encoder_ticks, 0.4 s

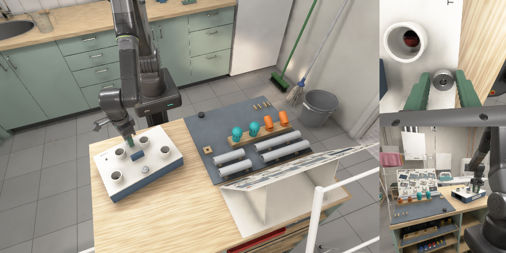R joints 17 32 100 0 49 -126, 445 -185 81, 0 0 -100, -94 -33 0, 35. Torso joints 467. Base. Camera 1084 -108 800, -64 19 -74, 33 94 -5
2240,2409,3181,2048,2601,610,35,467,0,0,2048

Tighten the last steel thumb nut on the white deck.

2240,2411,3178,2049,2604,150,35,467,0,0,2048
